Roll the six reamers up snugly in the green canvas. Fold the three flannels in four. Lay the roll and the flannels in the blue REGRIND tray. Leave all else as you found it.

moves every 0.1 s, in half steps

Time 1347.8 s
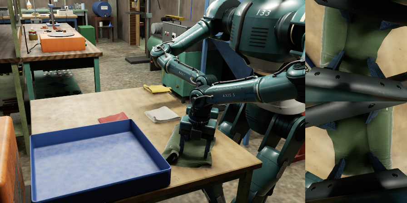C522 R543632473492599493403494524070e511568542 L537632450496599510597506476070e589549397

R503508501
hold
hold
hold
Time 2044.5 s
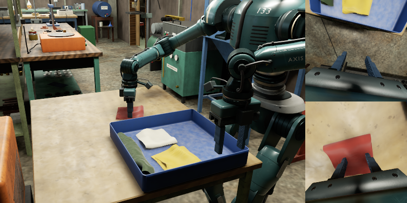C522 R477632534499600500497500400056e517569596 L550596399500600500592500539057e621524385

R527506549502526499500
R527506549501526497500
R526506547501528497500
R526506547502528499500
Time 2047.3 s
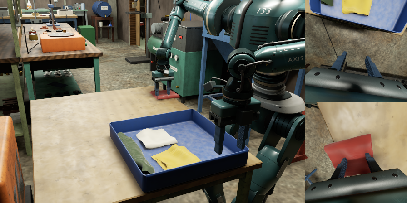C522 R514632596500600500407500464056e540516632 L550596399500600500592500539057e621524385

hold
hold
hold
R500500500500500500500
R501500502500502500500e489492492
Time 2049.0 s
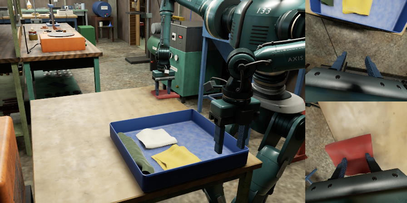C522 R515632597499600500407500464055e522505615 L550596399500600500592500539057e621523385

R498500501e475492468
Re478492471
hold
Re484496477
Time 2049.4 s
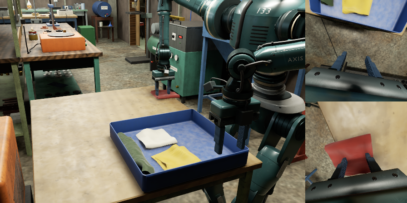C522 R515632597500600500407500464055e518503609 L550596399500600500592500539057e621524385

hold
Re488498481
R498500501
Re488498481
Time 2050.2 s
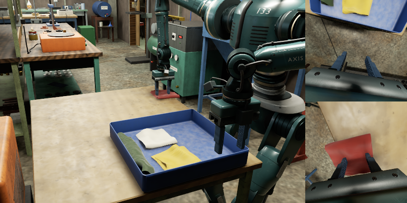C522 R515632597500600500407500464055e514502602 L550596399500600500592500539057e621524385

Re492500488
hold
hold
R498498501501502502490e497498495
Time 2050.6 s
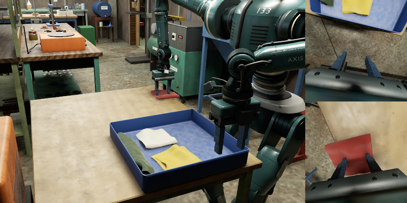C522 R515632597500600500407500464055e513502601 L550596399500600500592500539057e621523385

R497494499500500504490e503494501
R496484496496500509490e519486520
R492474493492498515500
R487468493489496523503
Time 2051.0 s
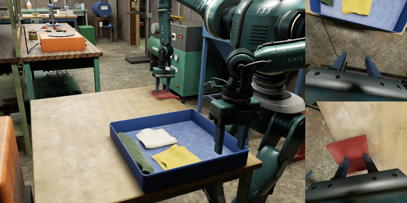C522 R513628596491600496407490464045e517499604 L550596399500600500592500539057e621523385

R487470493488494526500
R487478493486490530500
R487484493484486530500
R487488491483484529500
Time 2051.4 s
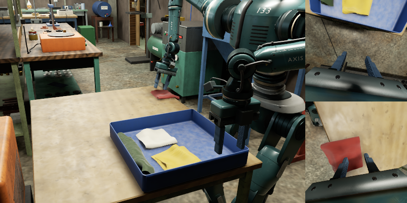C522 R511623595471594484415467459048e533498621 L550596399500600500592500539057e621523385

R487488491483484529500
R487490491484486530500e573530551
R487490493484486530500e563530540
R488488495484484530500e554528531
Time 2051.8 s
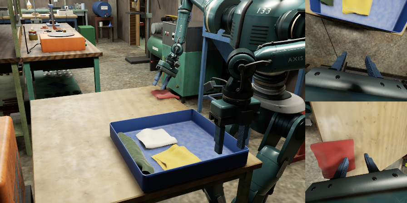C522 R508621594456585471427447457048e548505632 L550596399500600500592500539057e621524385

R490488494484484530500e543526523
R496490496483488529500e525528514
R502492499481490530500
R511494504479494530500
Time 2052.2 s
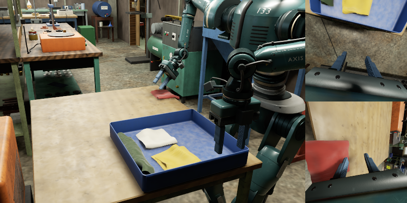C522 R507618593440566455447425460048e554510636 L550596399500600500592500539057e621524385

R518498504479496529500
R521500507479498529500
R522500509479500529500
R523500511479502529500
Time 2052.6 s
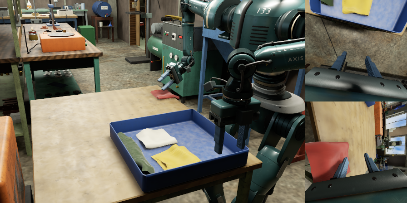C522 R512618595429545445465410473048e549518636 L550596399500600500592500539057e621524385

R525500510479502529500
R530502512481504525500
R539504516486508521500
R546506520492514515500
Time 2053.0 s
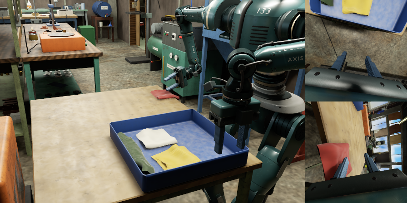C522 R520619598421525444479403486048e543532634 L550596399500600500592500539057e621524385

R552510523495518512500
R555512521496520509500e500564491
R553516520496518506500e510562493
R548528520498518505500e517562494
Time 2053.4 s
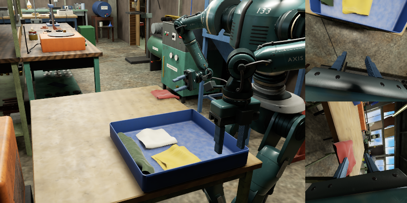C522 R531622603413519454484402491048e542545632 L550596399500600500592500539057e621524385

R539536516496516506500e520566490
R530540512497512504500e522558491
R521536507498508501500e521546492
R512524505500506500500e516526496
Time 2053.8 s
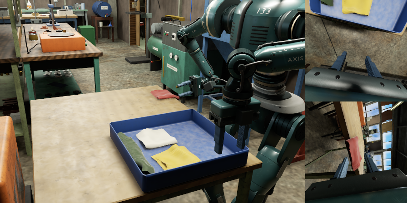C522 R536629605410516460485401494048e546558631 L550596399500600500592500539057e621524385

R505512502
hold
R500502500500500500500
hold
hold
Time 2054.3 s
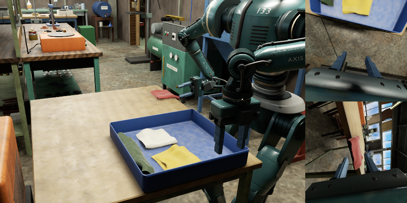C522 R537631606409516462485401494048e548559630 L550596399500600500592500539057e621524385

R500502500
hold
R495508498
R491512496501500497500
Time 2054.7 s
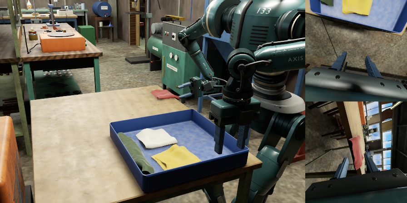C522 R536632605409516462485401494048e548560630 L550596399500600500592500539057e621524385

R486512494
R482510491
R478506491
R475504490498500501500
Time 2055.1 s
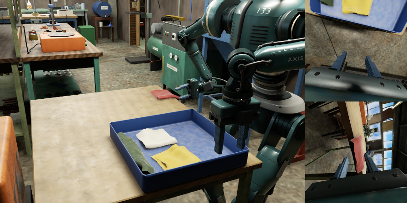C522 R533634604409517462484401493048e547560630 L550596399500600500592500539057e621524385

R478502491
R483500493501500502500
R488500495
hold
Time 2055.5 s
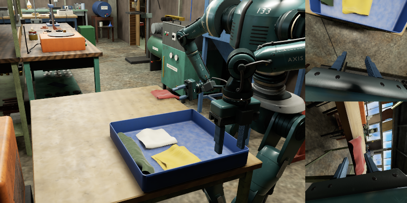C522 R529634602409516462485401493048e546559630 L550596399500600500592500539057e621524385

R497500499
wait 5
R498500501
R497500499
R495500498498500501500
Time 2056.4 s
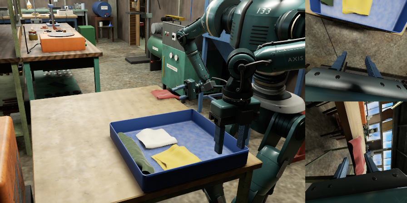C522 R528634602409516462485401494048e546559630 L550596399500600500592500539057e621524385

R495498498
R494498496
R492498497
R492500497500498500500
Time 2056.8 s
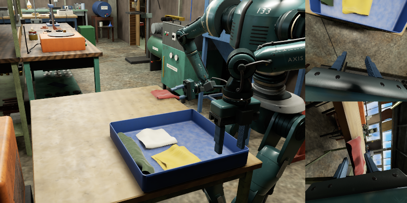C522 R527634601409515462486401494048e545558630 L550596399500600500592500539057e621524385

R495500498
hold
hold
R499500498
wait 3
R500500500500500500497
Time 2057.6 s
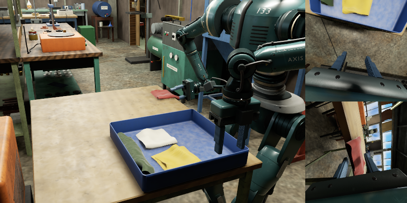C522 R526634601409515461486401494048e545558630 L550596399500600500592500539057e621524385

hold
hold
R500500500500500500497
hold
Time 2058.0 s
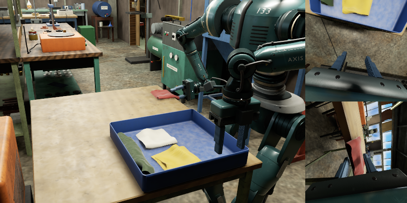C522 R526634601409515461486401494042e545558630 L550596399500600500592500539057e621524385

R500500500500500500497
hold
R500500500500500500497
hold
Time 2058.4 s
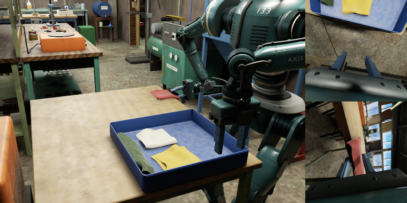C522 R526634601409515461486401494036e545558630 L550596399500600500592500539057e621524385

R500500500500500500497
hold
R500500500500500500497
hold
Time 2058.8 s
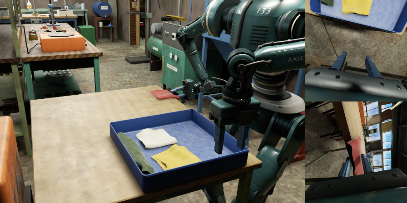C522 R526634601409515461486401494030e545558630 L550596399500600500592500539057e621524385

R500500500500500500497
hold
R500500500500500500497
hold
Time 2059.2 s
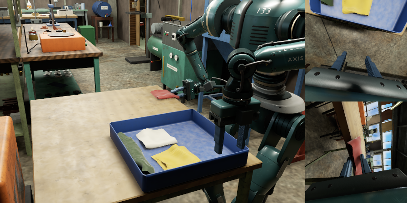C522 R526634601409515461486401494024e545558630 L550596399500600500592500539057e621524385

R500500500500500500497
hold
R500500500500500500497
hold
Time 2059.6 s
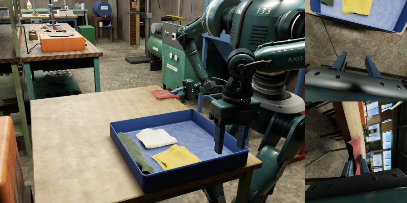C522 R526634601409515461486401494018e545558630 L550596399500600500592500539057e621524385

R500500500500500500497
hold
R500500500500500500497
hold
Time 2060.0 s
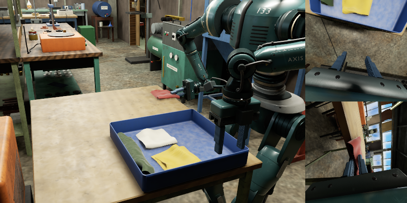C522 R526634601409515461486401494013e545558630 L550596399500600500592500539057e621524385

R500500500500500500497
hold
R500502500499500498497
hold
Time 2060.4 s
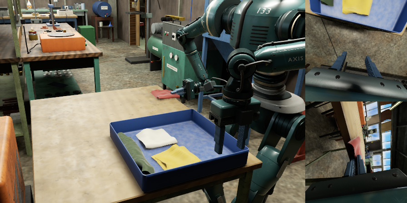C522 R526633601409514461487401495007e545558630 L550596399500600500592500539057e621524385

R500506500501500497500
hold
R501504502
hold
R501502502
R503502501
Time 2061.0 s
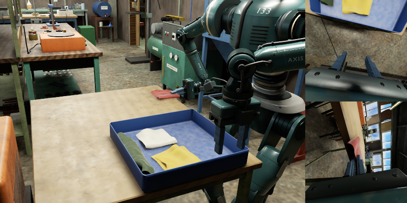C522 R526633601409515461486401495006e545558630 L550596399500600500592500539057e621524385

R503502501502500499497
R503500501
hold
R503502501
R504500503
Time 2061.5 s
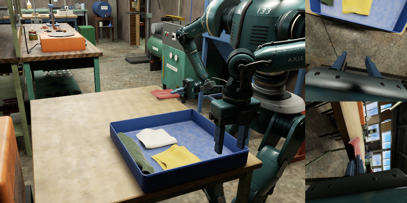C522 R527633601409515461487401494004e545557630 L550596399500600500592500539057e621524385

R504500503501502497507
R503498501
hold
R501498502
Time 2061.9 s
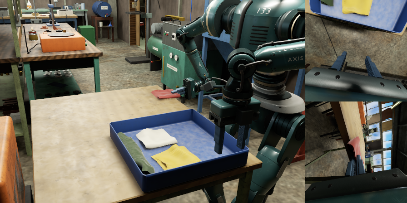C522 R527632601409516462485401494005e545557630 L550596399500600500592500539057e621524385

R501498502
R500498500
R500498500
R500498500
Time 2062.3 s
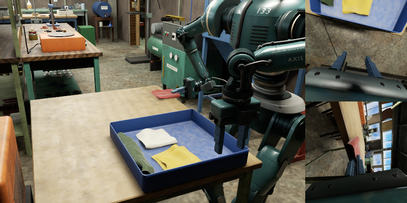C522 R527632602409516462485401494005e545556630 L550596399500600500592500539057e621524385

R500498500
R500498500
R500498500
R500498500
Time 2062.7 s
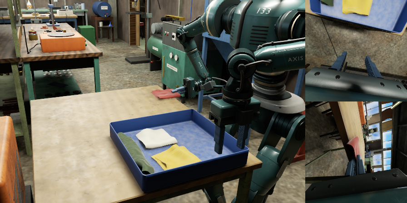C522 R527631602409516462485401494005e545556630 L550596399500600500592500539057e621524385

R500498500
hold
R499498498
hold
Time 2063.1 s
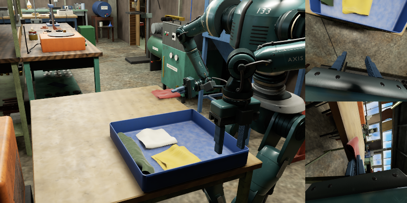C522 R527631602409516462485401494005e545556630 L550596399500600500592500539057e621524385

hold
hold
hold
hold
R500500500500500500504
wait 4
R500498500
R500494500
R500486500
R497478499
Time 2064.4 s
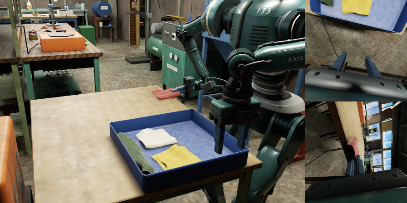C522 R527629601409516462485401494005e545554631 L550596399500600500592500539057e621524385

R492468497498498501500
R488460495
R478452491500496500500
R466446486502494499500
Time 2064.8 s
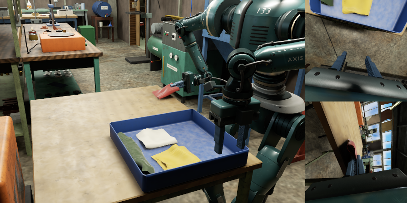C522 R524621600410516460485401494005e543546633 L550596399500600500592500539057e621524385

R455442482503492496500
R449440479502492495500
R443442475502490495500
R439450472503490496500
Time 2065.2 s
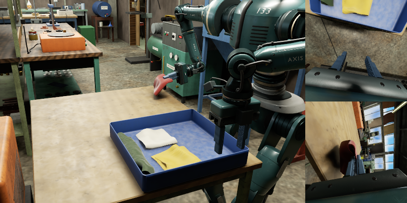C522 R514609595413520455482402491005e542527634 L550596399500600500592500539057e621524385

R434462466504488494500
R429472462505488493500
R426480459505488493500
R426484459504490491500
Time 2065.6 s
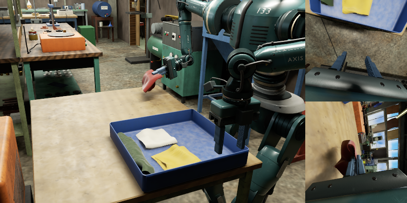C522 R501603588417524450479403487005e544516633 L550596399500600500592500539057e621524385

R425486457504490491500
R427486456505488493500
R432486454505488493500
R442486446505488493500
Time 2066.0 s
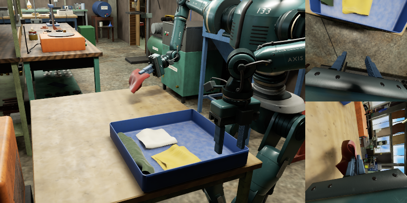C522 R485599579423531444475405481005e544514633 L550596399500600500592500539057e621524385

R456486435505490493500
R469486426507490492500
R481488418507490492500
R486488415507490492500
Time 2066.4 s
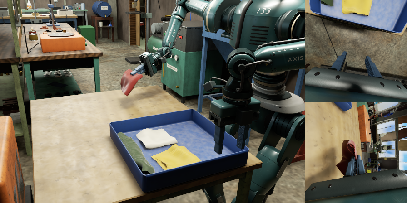C522 R477596564430538440472407475005e543518634 L550596399500600500592500539057e621524385

R488488414507490492500
R489488416507490492500
R491490428506492495500
R493492441504492496500
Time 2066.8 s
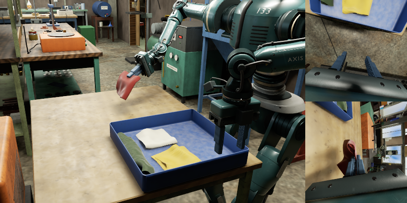C522 R474594544437545437468411468005e539526632 L550596399500600500592500539057e621524385

R494492447504494496500
R499492445504492496500
R506492441506488495500
R512492436506486495500
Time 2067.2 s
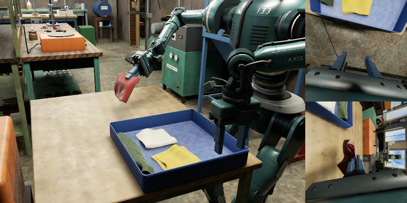C522 R474592532443549434468413463005e536536631 L550596399500600500592500539057e621524385

R526492431507480496500
R537492426505476497500
R543490425505474497500
R543490425505474497500
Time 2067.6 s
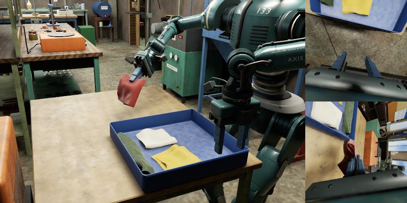C522 R481590517454553428472415455005e531546625 L550596399500600500592500539057e621524385

R541490426505474497500
R542490427505474497500
R545490428505474497500
R547490429505474497500
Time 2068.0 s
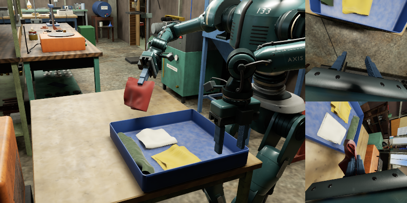C522 R490588502469557423480418447005e524554616 L550596399500600500592500539057e621524385

R552494434505474497500
R557498440504472498500
R563500446502472499500
R566500449502472499500
